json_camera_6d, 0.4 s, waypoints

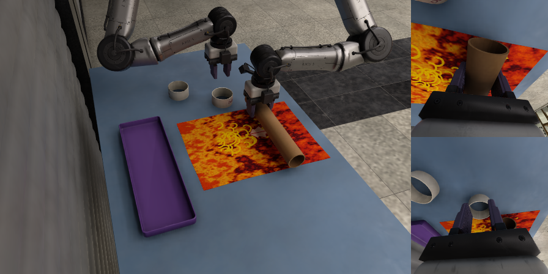R 50 -218 1137, 0 73 68, 95 -22 23, 34. L 170 -88 1073, 0 73 69, 95 -21 22, 48. Camera 706, 0 -73 -68
{"right": {"position": [0.050, -0.218, 1.137], "rotation": [-0.319, -0.648, 0.692, 0.948, -0.220, 0.230], "gripper": 0.034}, "left": {"position": [0.170, -0.088, 1.073], "rotation": [-0.309, -0.653, 0.692, 0.951, -0.214, 0.222], "gripper": 0.048}}

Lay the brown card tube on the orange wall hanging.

{"right": {"position": [0.050, -0.219, 1.137], "rotation": [-0.319, -0.647, 0.693, 0.948, -0.221, 0.230], "gripper": 0.034}, "left": {"position": [0.169, -0.081, 1.089], "rotation": [-0.306, -0.651, 0.695, 0.952, -0.212, 0.221], "gripper": 0.039}}
